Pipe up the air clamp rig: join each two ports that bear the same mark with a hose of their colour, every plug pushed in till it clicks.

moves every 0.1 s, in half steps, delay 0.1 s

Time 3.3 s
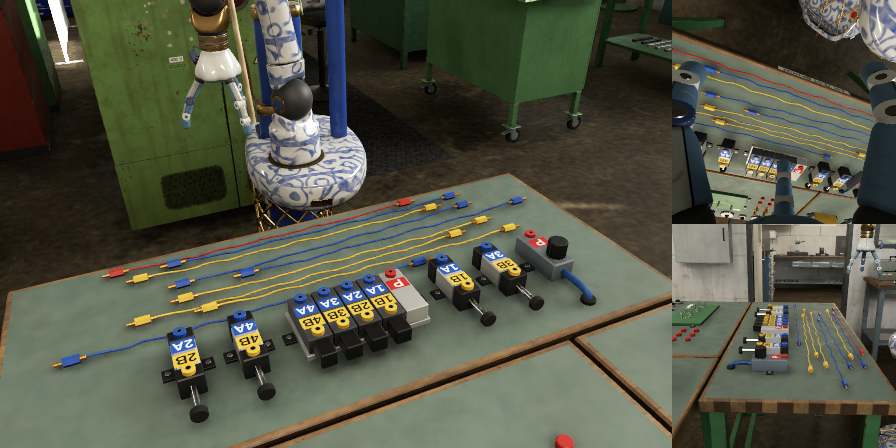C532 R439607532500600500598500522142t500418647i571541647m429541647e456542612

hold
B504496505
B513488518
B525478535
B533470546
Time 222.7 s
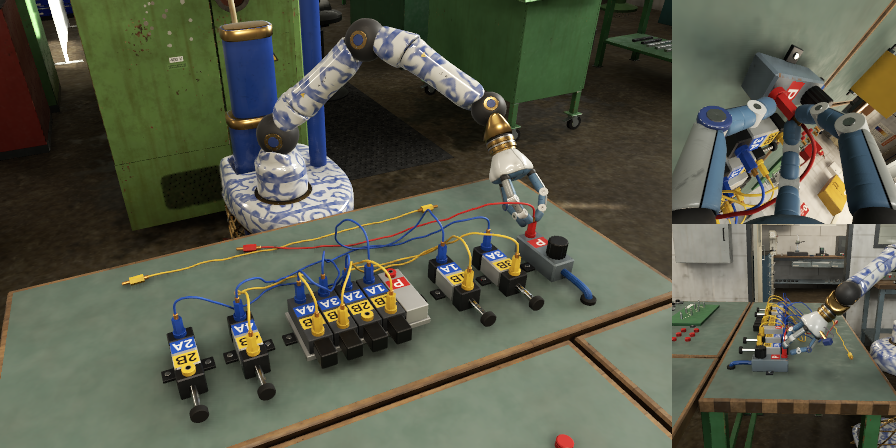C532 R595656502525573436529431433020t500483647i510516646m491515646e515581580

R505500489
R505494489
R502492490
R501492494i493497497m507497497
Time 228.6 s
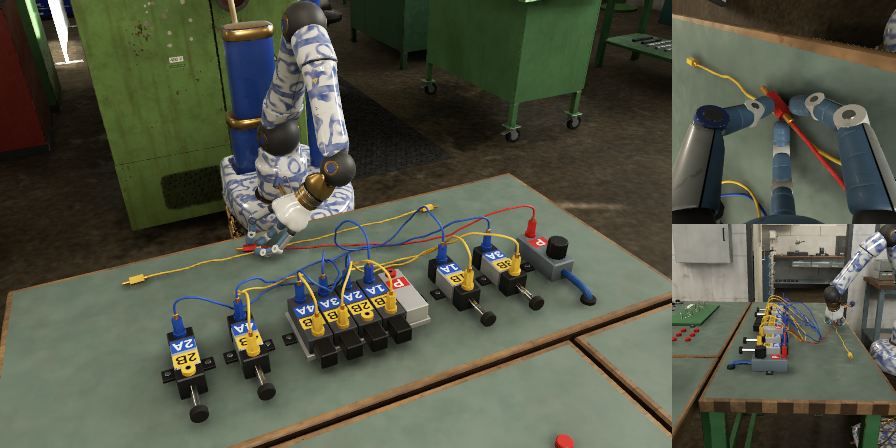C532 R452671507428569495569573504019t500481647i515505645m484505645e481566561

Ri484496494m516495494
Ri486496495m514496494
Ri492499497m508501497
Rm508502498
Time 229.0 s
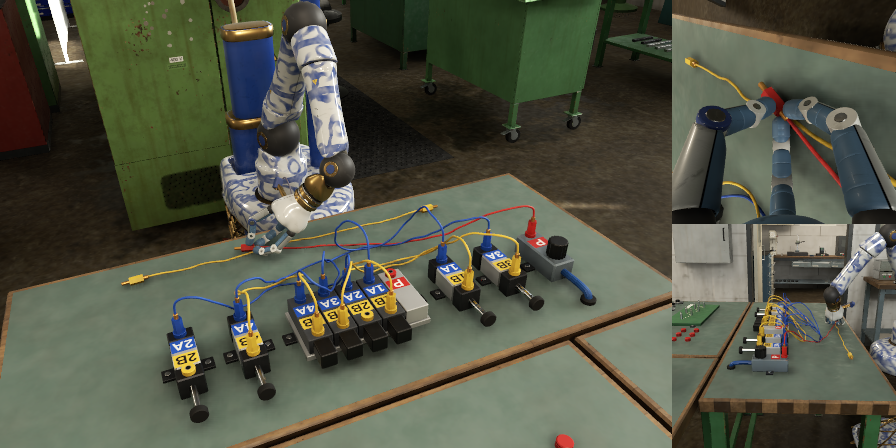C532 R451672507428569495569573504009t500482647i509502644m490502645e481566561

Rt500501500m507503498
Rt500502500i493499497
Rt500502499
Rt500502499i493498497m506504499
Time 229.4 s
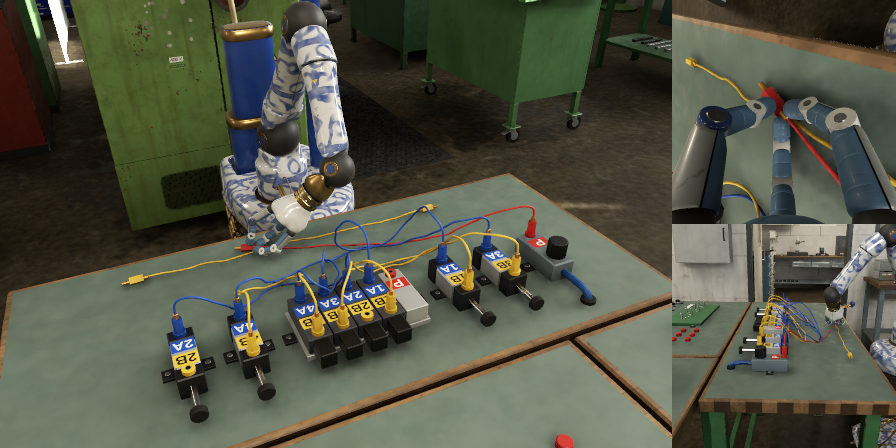C532 R451672507427569495569573504009t500483647i509503645m489503645e481566561

Rt500502498
hold
hold
hold
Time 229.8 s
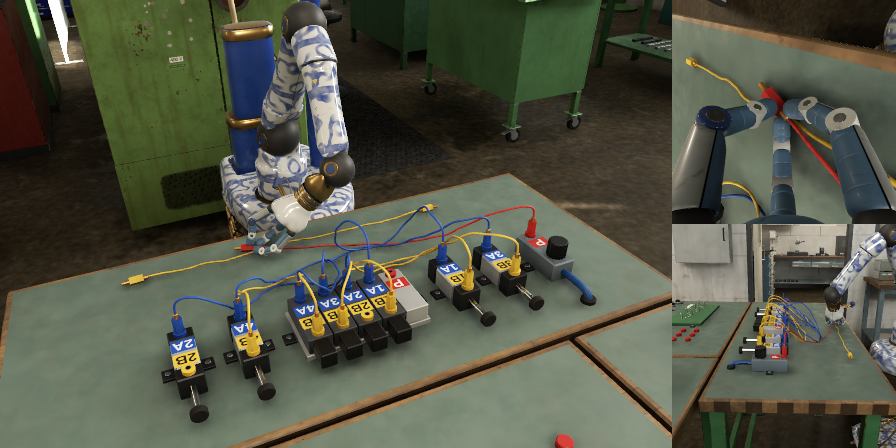C532 R451672507427569495569573504008t500484645i509502645m489503646e481566561

R500494500
R500482500
R500468500t500498501m507501497
R500460500i492499497m510496496
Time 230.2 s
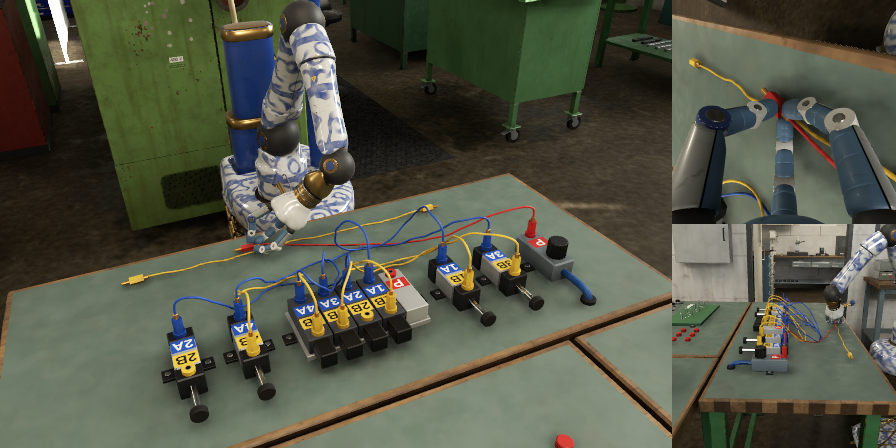C532 R451669507427569495569573505009t500485645i508502644m490507647e480566562

R500470500i491499497m511494495
Ri490499496m512494494
hold
Ri491501497m512495494
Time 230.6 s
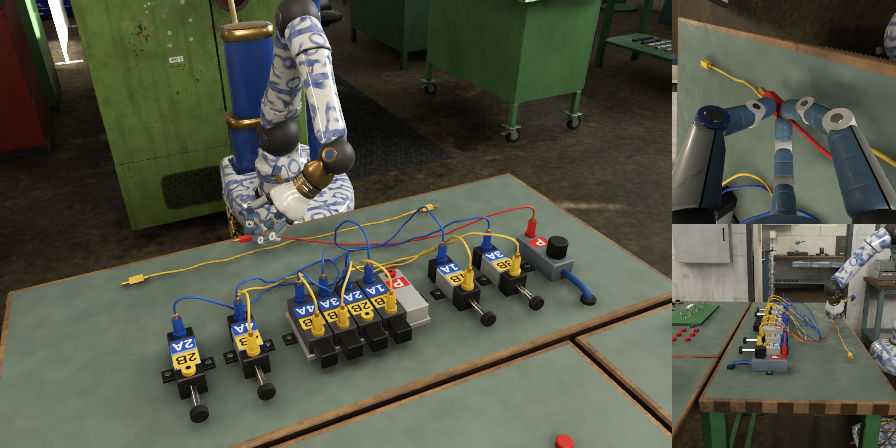C532 R451664507428569495569573505009t500483646i508500645m490505647e477564565

R500498500
R500486500
R500472498500500498500
R505464495499504487500
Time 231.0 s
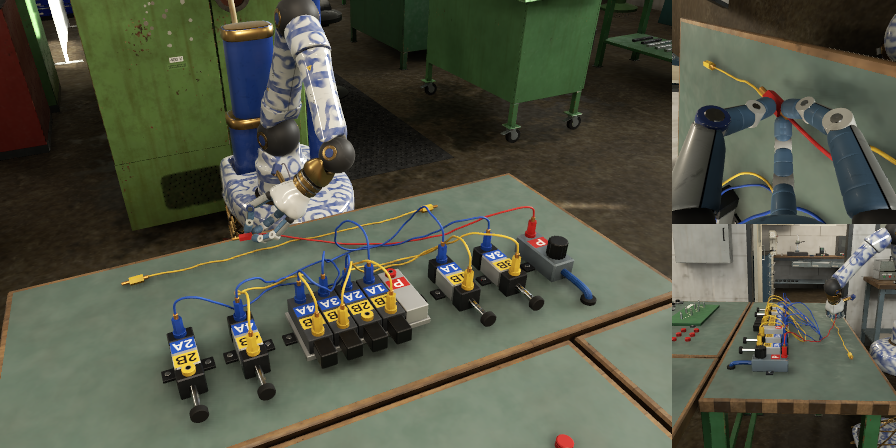C532 R451662507428569495569573505009t500483646i509501645m490505647e477563566

R512462491495508476500
R529454482494510466500
R543446473493512457500
R558444464492514453500
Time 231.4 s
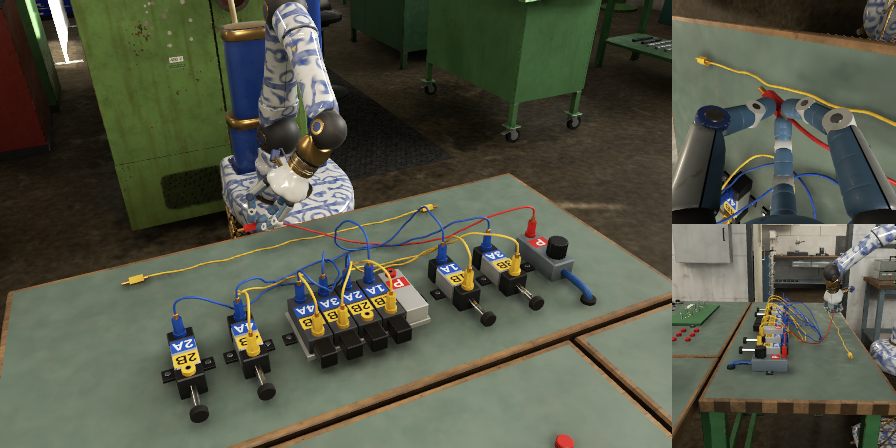C532 R456654504442582496582558498009t500483646i509501645m490505647e470560572

R568446456492514453500
R580448449492514455500
R587450444490514455500
R594456442490514453500
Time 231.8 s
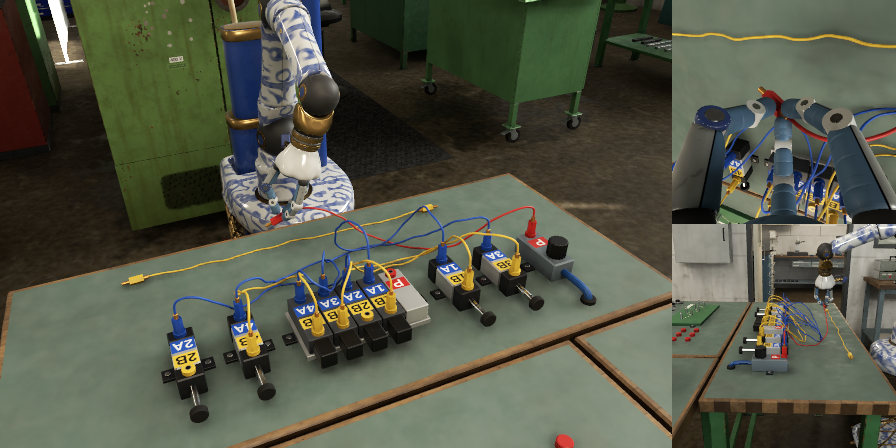C532 R473643495472596496595527486009t500482646i509501645m490504647e467560573

R596462442490514453500
R596470440492512453500
R594478442492512453500
R591488443490514453500
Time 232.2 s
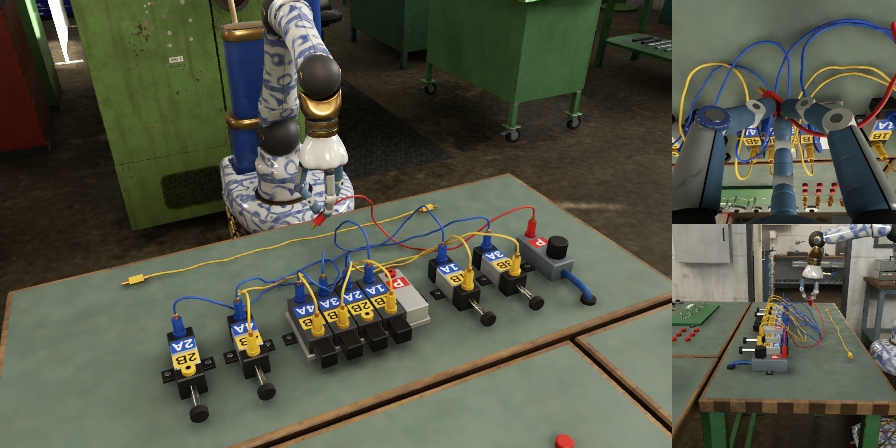C532 R494635482505600491597493476009t500482646i509501645m490504647e469562567

R586500448491514451500
R576514454491514451500
R565526460490514453500
R550538471492512455500
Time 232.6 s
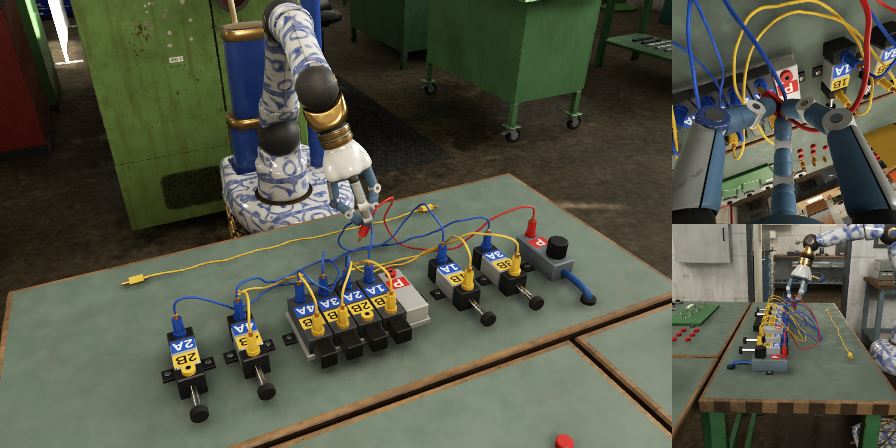C532 R512635472536592484586460468009t500482646i509501645m490504647e470564561

R533544481493512459500
R519542488495510470500
R508536494496506481500
R502530499
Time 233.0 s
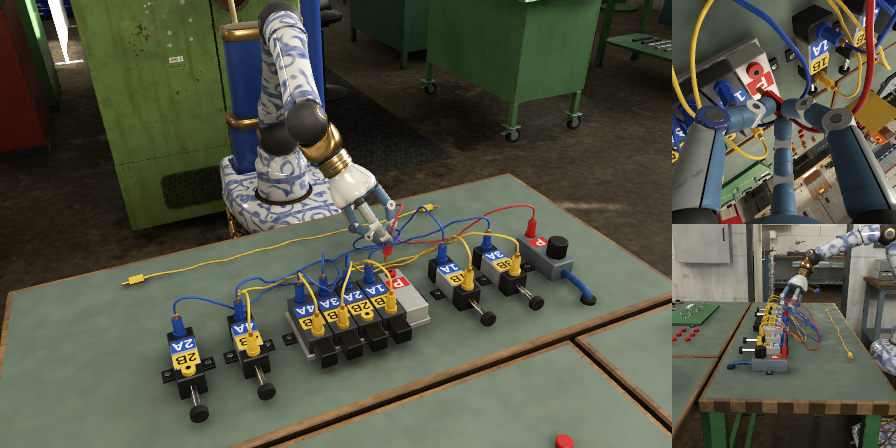C532 R520642467557579476571439464008t500482646i509501645m491504647e468565558

R500522502
R500512500
hold
hold
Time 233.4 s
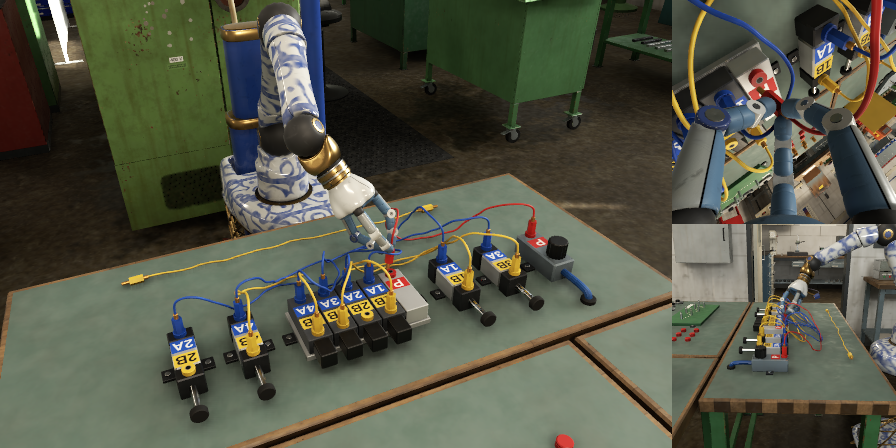C532 R520646467558578476569437464008t500482646i509501645m491504647e468566556

R500500502
hold
hold
hold
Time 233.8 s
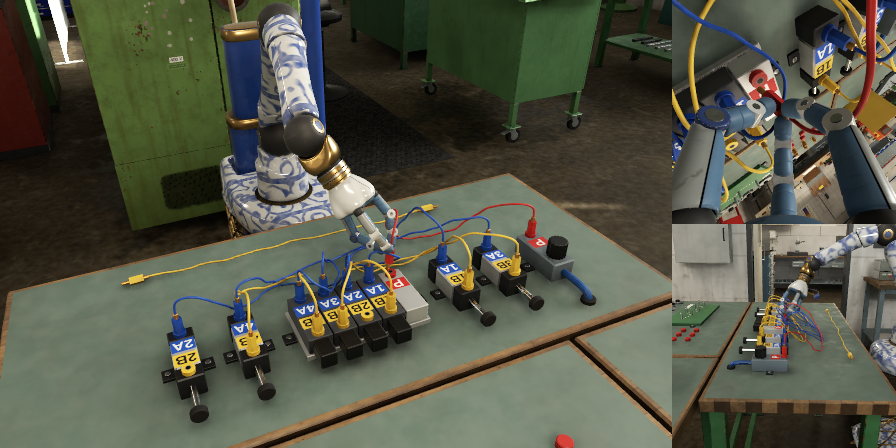C532 R520646467558578476569437464008t500482646i509501645m491504647e468566556

R498502501502500492500
R497504505505500487500
R497504505506500485500
R497504505505500487500
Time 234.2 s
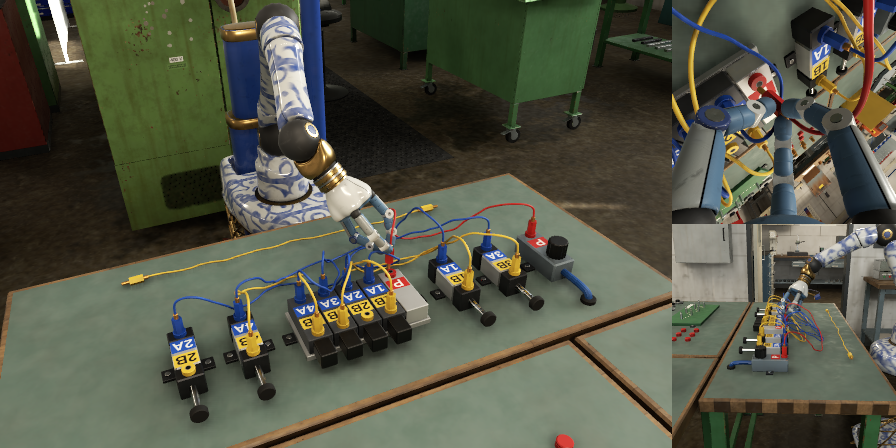C532 R519647468563575477565434463008t500482646i509501645m491504647e467566556

R500506502504500491500
R500508498
R503508495
R501508494
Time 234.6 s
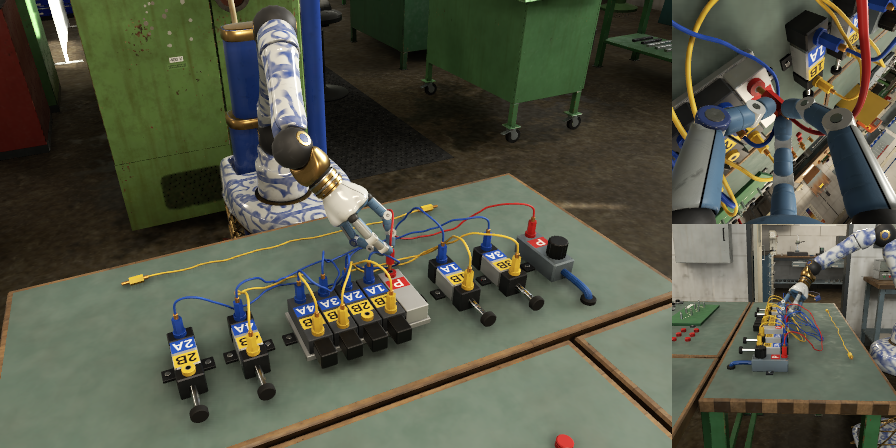C532 R519648468567571479561431461008t500482646i509501645m491504647e466567554

R501508496
R500508500
hold
hold
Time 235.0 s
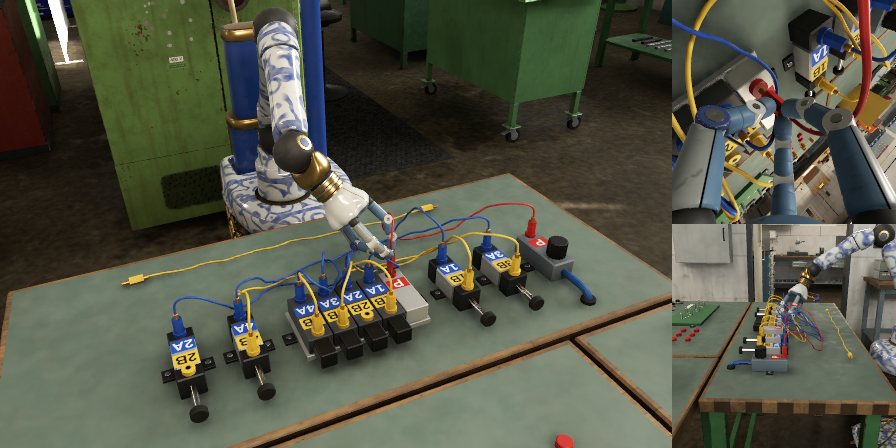C532 R520649468567571479561431461008t500482646i509501646m491505647e466567553

hold
R500510500
R500520500
R498524500
R496528501i489498495m510493494
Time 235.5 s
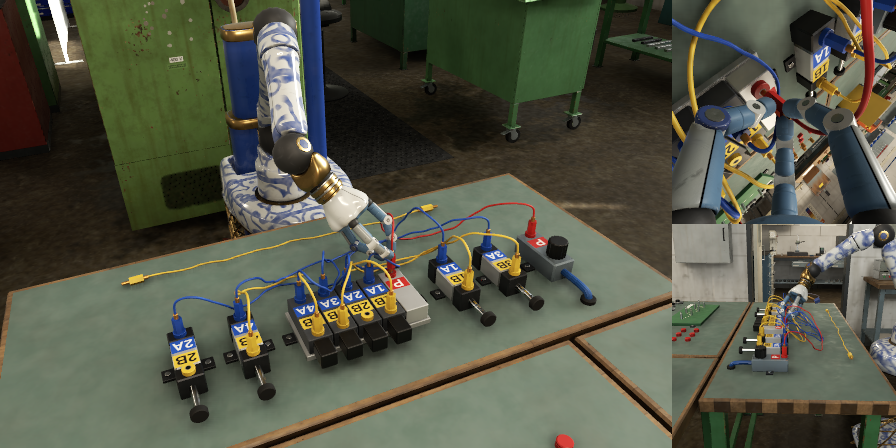C532 R520651468567571478561431461009t500482646i509503646m492507647e466567552

R496528501i489497495m510492494
R496534501i488494494m509490494
R496538499i489494495m510490494
R496540501i491494496
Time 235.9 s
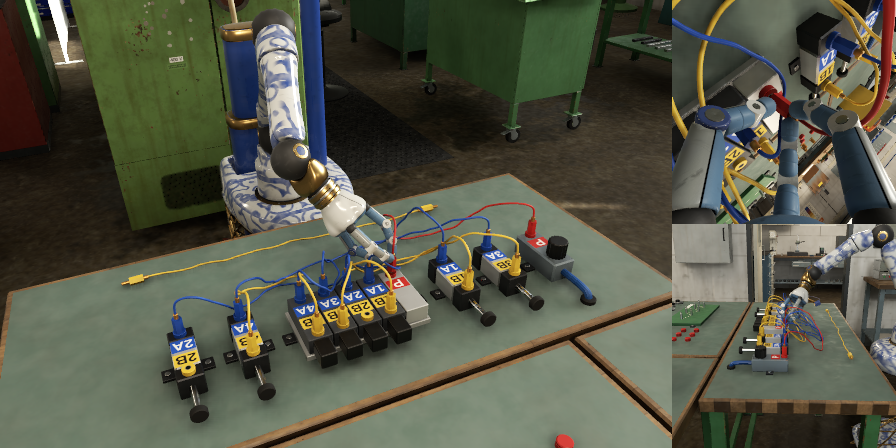C532 R518653468568570478560430462015t500482646i511510647m492513647e465568551

R500536498
R504528499
R509518498
R511508496
